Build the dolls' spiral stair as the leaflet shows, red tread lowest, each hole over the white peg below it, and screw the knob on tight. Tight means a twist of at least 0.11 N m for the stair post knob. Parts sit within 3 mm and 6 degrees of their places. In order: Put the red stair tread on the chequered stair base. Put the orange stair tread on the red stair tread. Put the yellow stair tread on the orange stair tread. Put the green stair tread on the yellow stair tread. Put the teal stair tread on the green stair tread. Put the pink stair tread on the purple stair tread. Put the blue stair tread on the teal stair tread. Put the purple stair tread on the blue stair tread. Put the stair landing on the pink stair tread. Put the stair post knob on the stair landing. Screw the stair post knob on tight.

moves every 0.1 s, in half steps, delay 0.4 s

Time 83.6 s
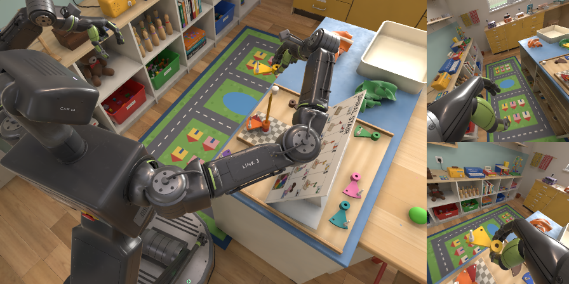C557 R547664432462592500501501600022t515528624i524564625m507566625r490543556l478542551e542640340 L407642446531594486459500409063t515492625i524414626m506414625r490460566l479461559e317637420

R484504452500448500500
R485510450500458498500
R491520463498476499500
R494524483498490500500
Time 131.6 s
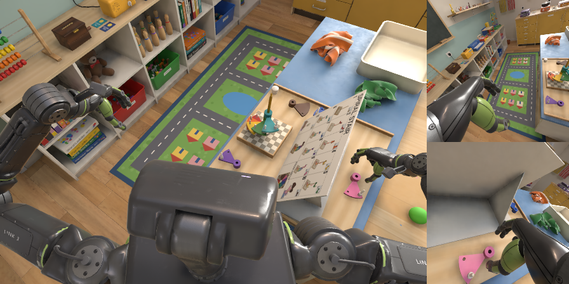C557 R618721360483598495473500596062t515509624i524585625m506585625r490540566l479539560e621657269 L430642372534594502506500400063t515492625i524414626m506414625r490460566l479461559e362637308

R500540500t500510500i500488500m500489500
R498528499t500510500i500488500m500489500
R498514499t500510500i500492500m500490500e505486511
R498504499t501500500i499499500m501500500
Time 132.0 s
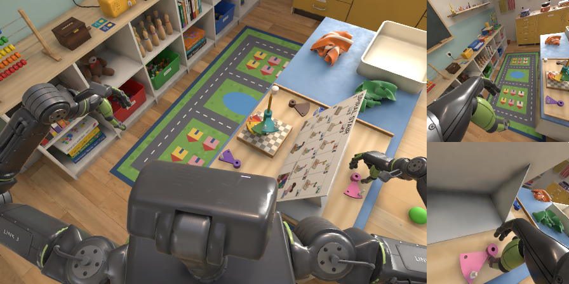C557 R618728360483598495473500596040t515519625i524575625m506575625r490540566l479539560e621657270 L430642372534594502506500400063t515492625i524414626m506414625r490460566l479461559e362637308

R498502499t501505498i499498499m500499499l500500499
Rt502510496i499495498m500497498r500500497l500500497
Rt502514496i499493498m500495498l501500497
Rt501513497m500495498r500500497
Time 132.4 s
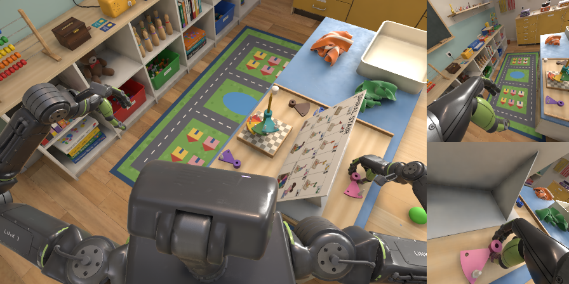C557 R618733360483598495473500596024t514526625i525565626m506565626r490540566l479539560e621656273 L430642372534594502506500400063t515492625i524414626m506414625r490460566l479461559e362637308

Rm500495498r500500497l501501498
R498494500l501500498
R498476500r500500497l500500498e501486498
R498454499r500500497l500500498e502478491
R500426498
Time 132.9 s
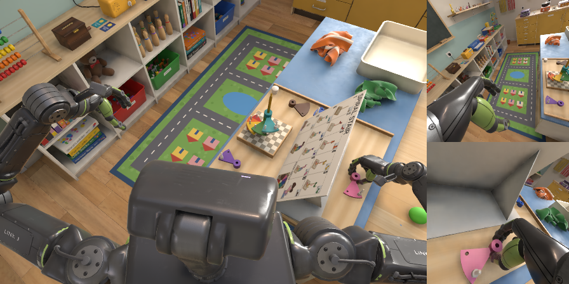C557 R618734360483598495473500596023t515527624i524565625m506566625r490540563l479540557e622655273 L430642372534594502506500400063t515492625i524414626m506414625r490460566l479461559e362637308

R501402498i499493498r500501497l500501498
R501386498
R501380498
R501376498498502500500r500501499l500501498
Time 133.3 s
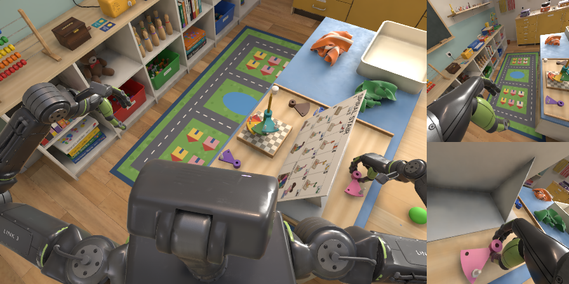C557 R618729360483598495473500596023t515527624i524565625m506566625r490540560l479540554e622653272 L430642372534594502506500400063t515492625i524414626m506414625r490460566l479461559e362637308

R500376498498504500500e501500504
R500376500
R500376500500502500500t502512497r499501499
R496376501500502500500
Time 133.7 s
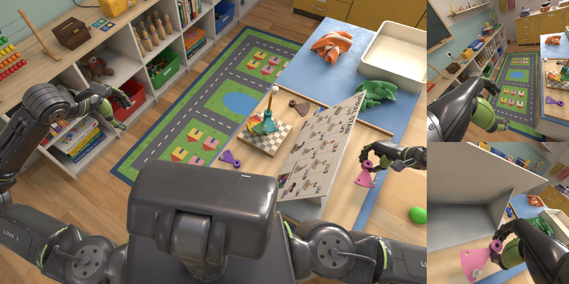C557 R619706360483599496474500596023t515527624i524565625m506565625r490541557l478541552e621651267 L430642372534594502506500400063t515492625i524414626m506414625r490460566l479461559e362637308

R485378508498502500500
R459396525498502500500
R432420542500502500500
R413452555500504500500
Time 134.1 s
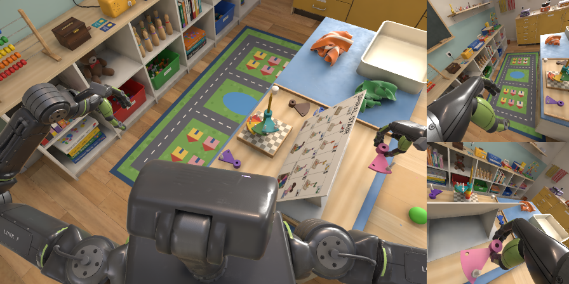C557 R619679360483599496476500597023t515527624i524565625m506565625r490542556l478542551e622650269 L430642372534594502506500400063t515492625i524414626m506414625r490460566l479461559e362637308

R400480562
R395496566500502500500
R394500564500502500500
R394500564500504500500
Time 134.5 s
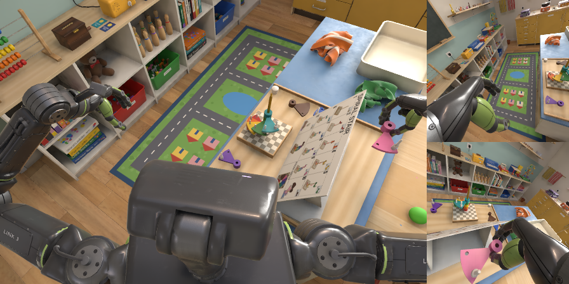C557 R612657366483598496478500598023t515527624i524565625m506565625r490542556l478542551e623644279 L430642372534594502506500400063t515492625i524414626m506414625r490460566l479461559e362637308

R394498564
R396498563500504502500e478464578
R396498563e471462582
R398498563502504500500
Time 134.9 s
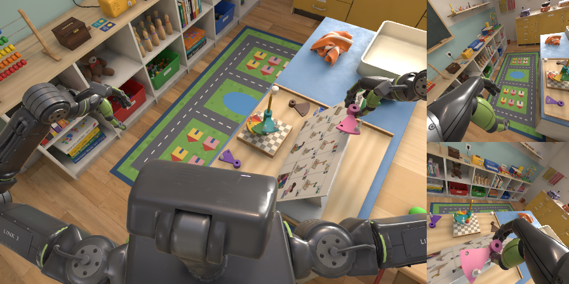C557 R590655380483599496480501598023t515527624i524565625m506565625r490542556l478542551e623638293 L429642372534594502506500400063t515492625i524414626m506414625r490460566l479461559e362637308

R396500563
R396498563502502500500
R396498561502504500500
R398498561e430470582
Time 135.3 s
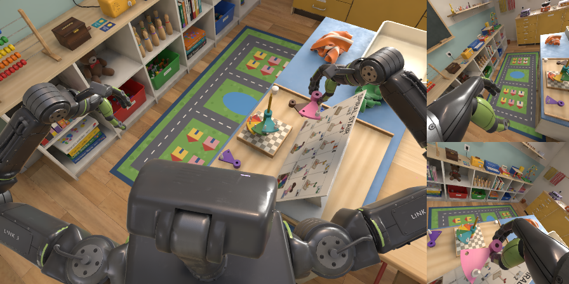C557 R570655392483598496483501598023t515527624i524565625m506565625r490542556l478542551e618631311 L429642372534594502506500400063t515492625i524414626m506414625r490460566l479461559e362637308

R402498560
R411498555502502501500
R423500546
R441498535
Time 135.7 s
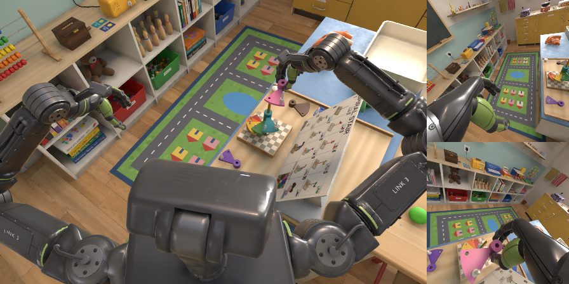C557 R544655409484599497485501599023t515527624i524565625m506565625r490542556l478542551e606625331 L429642372534594502506500400063t515492625i524414626m506414625r490460566l479461559e362637308

R459498525
R480498511
hold
hold
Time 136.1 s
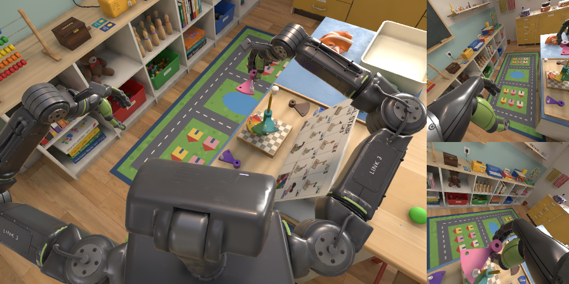C557 R526656420483599497486501599023t515527624i524565625m506565624r490542556l478542551e590621345 L429642372534594502506500400063t515492625i524414626m506414625r490460566l479461559e362637308

hold
R502498500
hold
B500501499
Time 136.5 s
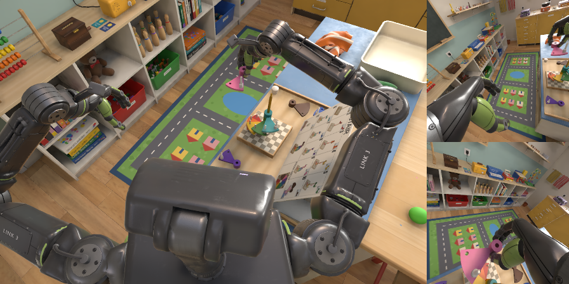C557 R518656425483599498486500599023t515527624i524565625m506565624r490542556l478542551e585621349 L429642372534594502506500400063t515492625i524414626m506414625r490460566l479461559e362637308

B501503496
B502507491
B503511486
B504514482
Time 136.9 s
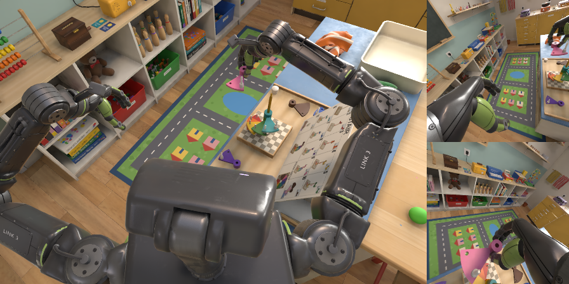C557 R519656425483599498486500599023t515527624i524565625m506565624r490542556l478542551e585621349 L429642372534594502506500400063t515492625i524414626m506414625r490460566l479461559e362637308

B506517478
Rt500512497m499495499r500501500 B507521473
R500498498 B508525468
B509528464
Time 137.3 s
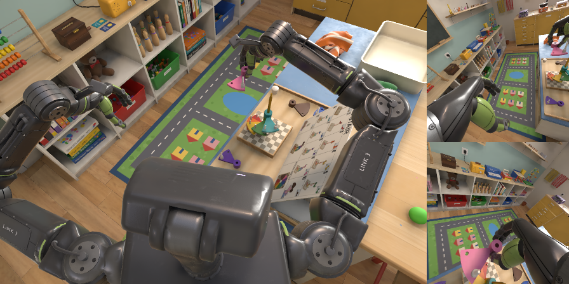C557 R520656425483599498489500599023t515527624i524565625m506565624r490542556l478542551e584621347 L429642374534594501504500400063t515492625i524414626m506414625r490460566l479461559e360637312

B510531460
B511534456
B512537452
B513540449
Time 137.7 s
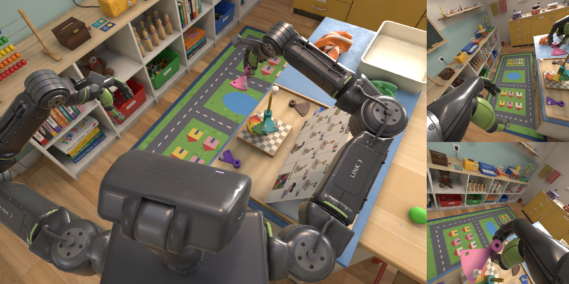C557 R523656424483599500497500600023t514527624i524565625m506565625r490543556l478542551e581621342 L429642381534594499496500400063t515492625i524414626m506414625r490460566l479461559e355637324

B515543445
B516545440
B517547437
B518550435
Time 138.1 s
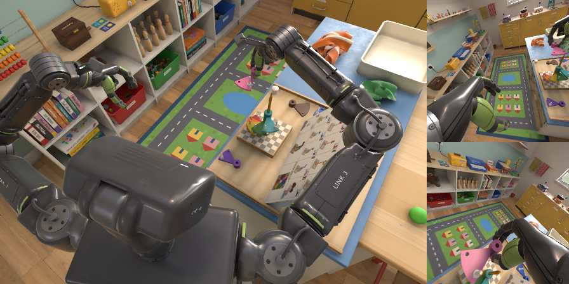C557 R528656423483599502510500600023t514527624i524565625m506566625r490543556l478542551e574621333 L429642393533594494483500402063t515492625i524414626m506414625r490460566l479461559e348637346

B519553432
B519555428
B520556426
B521558424
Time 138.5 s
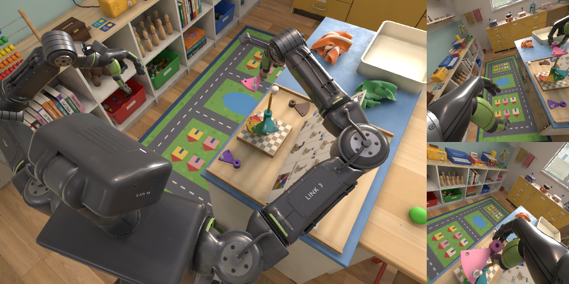C557 R535656420484599505527500596023t514527624i524565625m506566625r490543556l478542551e565621324 L432642408532594488465500406063t515492625i524414626m506414625r490460566l479461559e344637376

B522560422
B523561420
B524563418
B523563417
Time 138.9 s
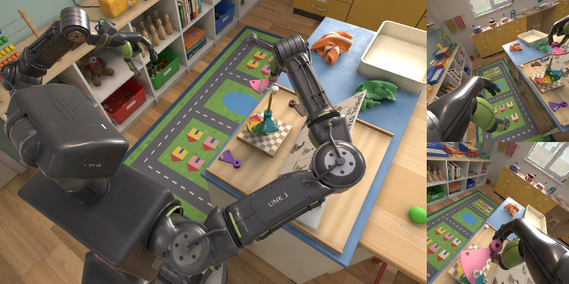C557 R542656415485599508547500588023t514527624i524565625m506566625r490543556l478542551e551621314 L439642425529594482446500416063t515492625i524414626m506414625r490460566l479461559e347637413

B524564416
B525565414
B526566413
R505510528496500501500 B525566413
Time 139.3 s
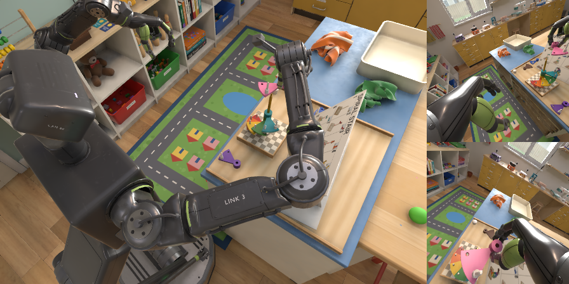C557 R549656407488599512567500574023t514527624i524565625m506566625r490543556l478542551e533621308 L451642443523594475427500431063t515492625i524414626m506414625r490460566l479461559e359637453

B525566414
B524566414
B524565414
B524564414
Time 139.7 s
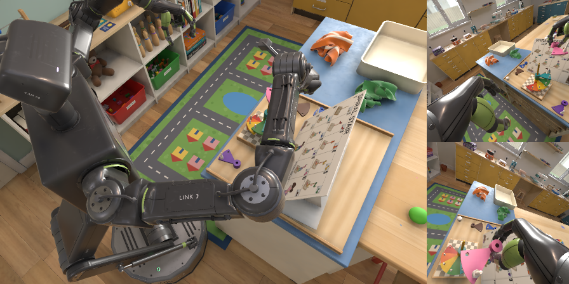C557 R553655396491598515582499557023t514527624i524565625m506566625r490543556l478542551e513621308 L466641452517594472414501450063t515492625i524414626m506414625r490460566l479461559e382638491

B524565414
Rt502512497 B525566416
B525564419
B524563419
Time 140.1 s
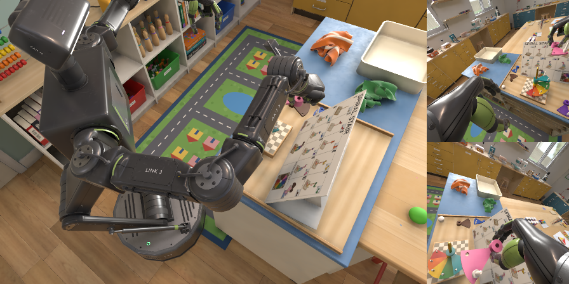C557 R556655388495599516594500533023t514527624i524565625m506566625r490543556l478542551e493621312 L486642465509594467403500474063t515492625i524414626m506414625r490460566l479461559e414638522

B522560420
B521557422
B521556425
B520555428
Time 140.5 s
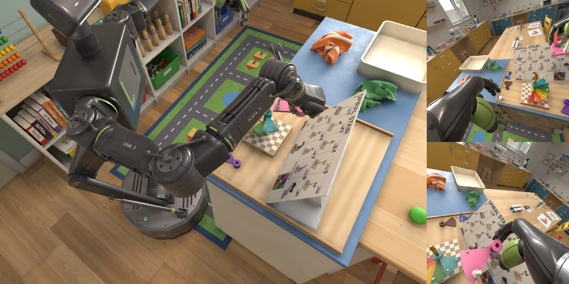C557 R555655378499599517600500508023t514527624i524565625m506565625r490543556l478542551e476621320 L508641470500594466400500499063t515492625i524414626m506414625r490460566l479461559e453638544

B519554430
B518552432
B517548436
B516546439
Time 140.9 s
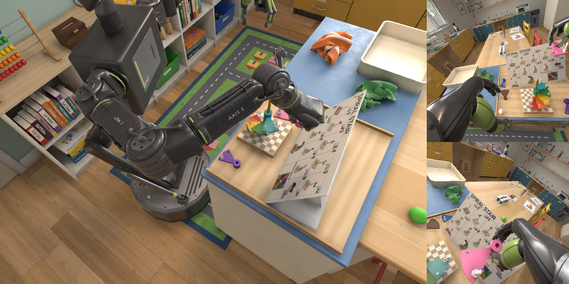C557 R553655368503599516598500481023t514527624i524565625m506565625r490543556l478542551e461621330 L532642469491594467403500526063t515492625i524414626m506414625r490460566l479461559e492637553

B515544443
R498502499 B514542446
B513539450
B512535454
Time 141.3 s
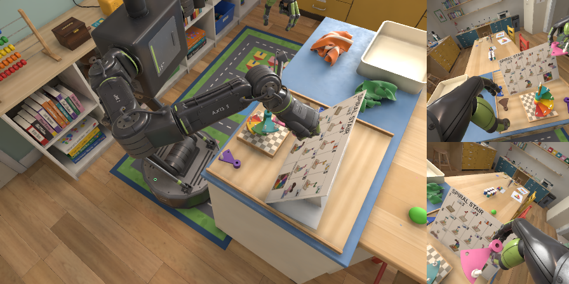C557 R549655360507599515592500461023t514527624i524565625m506565625r490543556l478542551e450621342 L549642464485594470411500546063t515492625i524414626m506414625r490460566l479461559e528637554

Rm500494497 B511532457
B510529462
B508527466
B507523470
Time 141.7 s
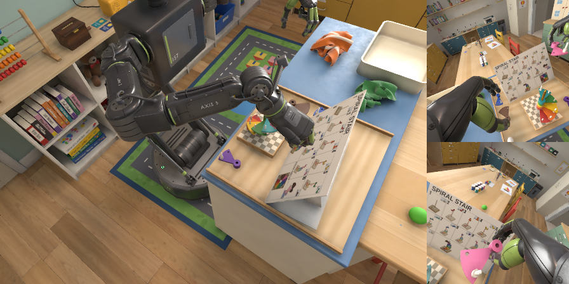C557 R545655355509599514585500448023t514527624i524565625m506565625r490543556l478542551e444621353 L561642458480594472419500558063t515492625i524414626m506414625r490460566l479461559e556637550

B506519475
B505516480
B504513484
B503509488
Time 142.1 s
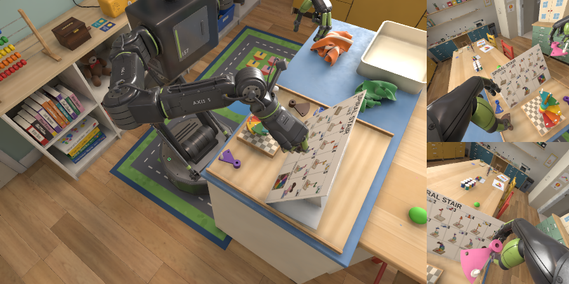C557 R541655351511599513577500437023t515527624i524565625m506565624r490543556l478542551e441621362 L571642450477594475427500569063t515492625i524414626m506414625r490460566l479461559e576637544

B502506493
hold
hold
hold
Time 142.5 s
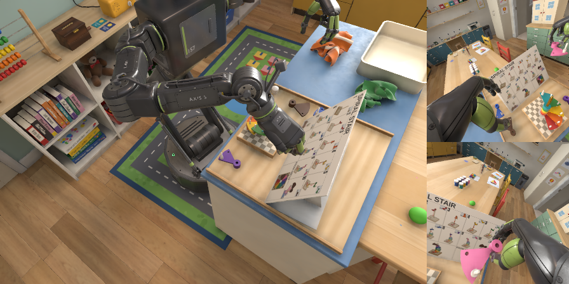C557 R539655350511599512574500432023t515527624i524565625m506565624r490543556l478542551e440621367 L575642447475594477432500573063t515492625i524414626m506414625r490460566l479461559e586637540

hold
hold
hold
L512522499500498500500
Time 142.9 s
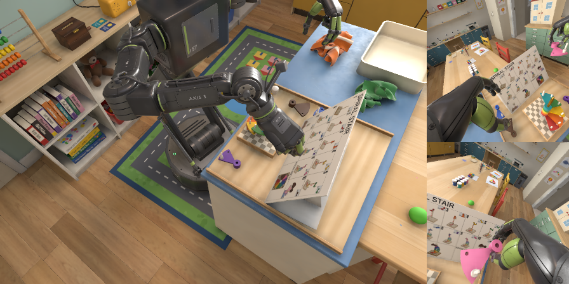C557 R539655349511599512572500431023t515527624i524565625m506565624r490543556l478542551e440621368 L576642446475594477433500574063t515492625i524414626m506414625r490460566l479461559e588637539

L526544496500494500500
L542570494498482500500
L553588491498470500500
L562602491498462500500
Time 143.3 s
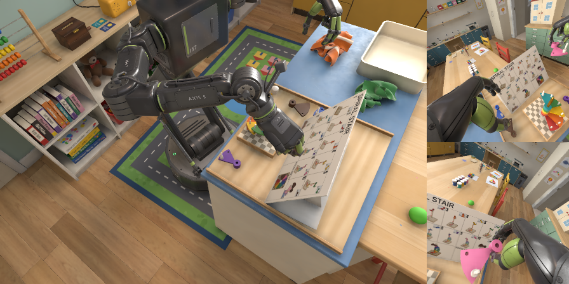C557 R539655349512599512572500431023t515527624i524565625m506565624r490543556l478542551e440621368 L576642446475594477433500574063t515492625i524414626m506414625r490460566l479461559e588637539

L565608490498456500500
L565610488498454500500
L567610487496454501500
L567610487496454501500e503532479
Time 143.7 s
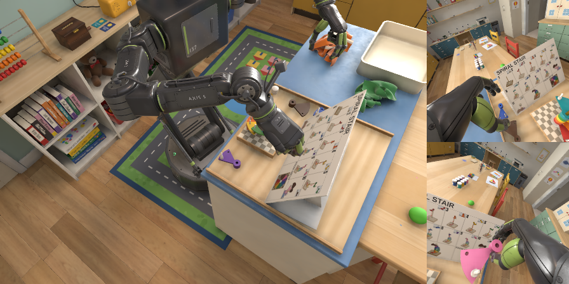C557 R539655349512599512572500431023t515527624i524565625m506565624r490543556l478542551e440621368 L587658444478594473422500562063t515492625i524414626m506414625r490460566l479461559e587642543

L567610487496454501500e504534468
L562612482498454499500
L550612477498454499500
L527602468498460499500
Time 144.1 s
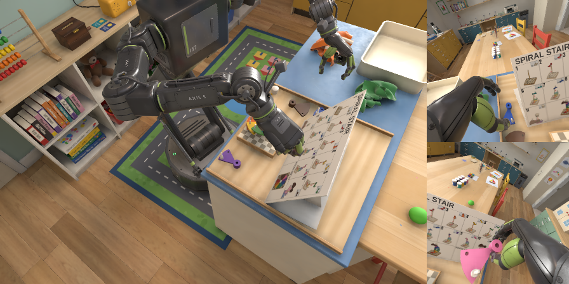C557 R539655349512599512572500431023t515527624i524565625m506565624r490543556l478542551e440621368 L602682441487593466406499533063t515492624i524414626m506414625r490460566l479461559e587649543

Rt500512497m500495499 L503588462498470499500
L489568464498482499500
L484546471500492498500e496524458
L488524484
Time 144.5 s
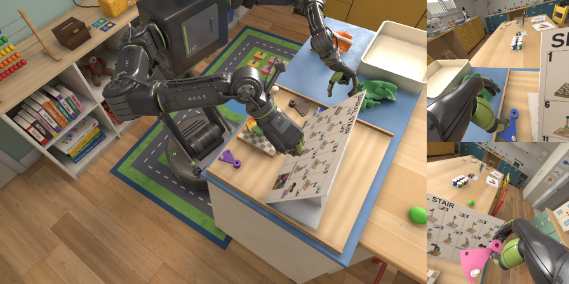C557 R539655349511599512572500431023t515527624i524565625m506565624r490543556l478542551e440621368 L615706437499592462400499501063t515492624i524414626m506414625r490460566l479461559e587659534

hold
hold
hold
hold
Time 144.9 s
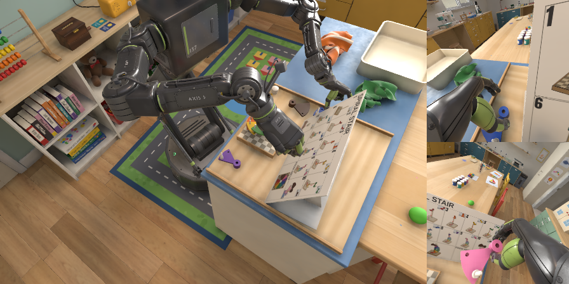C557 R539655349512599512572500431023t514527624i524565625m506565625r490543556l478542551e440621368 L613719430504592461401500490063t515492624i524414626m506414625r490460566l479461559e586668523

hold
L499500502
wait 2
L498500500
hold
L498504500t500494500i500506500m500506500
L497526503t500488500i500512500m500512500
Rt502511497 L497550503i500512500m500512500
L499552502t500489500i500512500m500512500
L499544502t500490500i500513500m500512500
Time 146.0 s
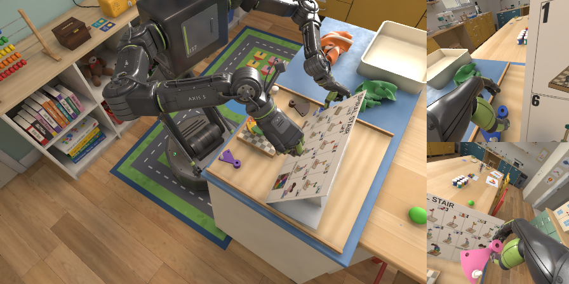C557 R539655349512599512572500431023t514527624i524565625m506566625r490543556l478542551e440621368 L613719430504592461401500490063t515492624i524414626m506414625r490460566l479461559e586668522

L498530500t500490500i500512500m500512500
L498518500t500490500i500506500m500506500
Lt500499499m500501499
Lt501494498i499503499m500502499r500500499
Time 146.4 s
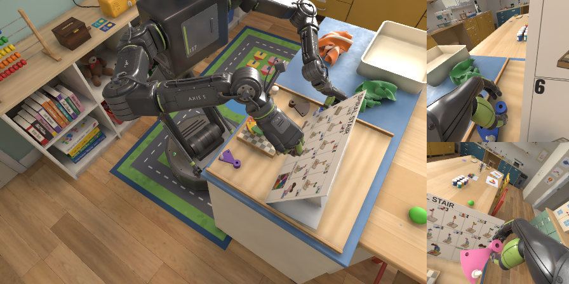C557 R539655349512599512572500431023t514527624i524565625m506565625r490543556l478542551e440621368 L613726430504592461401500490041t515481625i524426626m506426625r490460566l479461559e585672522

Lt501489497i499506498m500505498r500500497l501500498
Lt501487497i499507498m500506498
Lr500500497l501499497
Lt501486497i499508498m500507498r500500497
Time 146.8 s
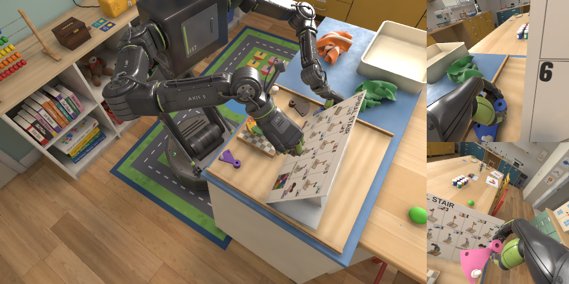C557 R539655349512599512572500431023t514527624i524565625m506565625r490543556l478542551e440621368 L613731430504592461401500490024t515474625i524436626m506435626r490460566l479461559e584673521

L499498502l500500497
L499478502r500500497l500500498
L500452506e510474508
L506426517500504500500t501486496r500500497l500499498e515458525
L511410528500512500500e515448544
